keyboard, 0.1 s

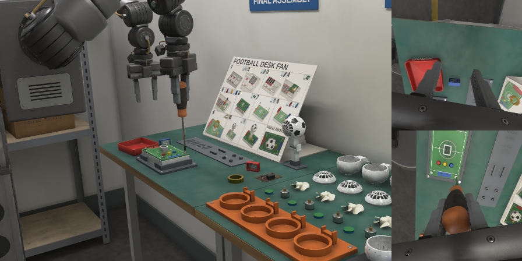R -58 265 1383, 0 100 1, 59 -1 81, 29. L -192 317 1697, 0 100 0, 93 0 37, 48. Base. Camera 469, -2 25 97, 100 6 0

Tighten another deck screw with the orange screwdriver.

R> f5 q1 x8
